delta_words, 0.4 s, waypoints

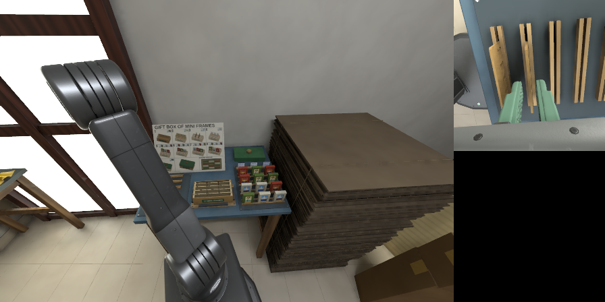R -317 631 441, 1 100 0, -7 0 100, 17. Base. Camera 1530, 0 63 77, 100 0 0

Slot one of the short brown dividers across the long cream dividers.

R left 1 down 12 tipleft 1 B500500500
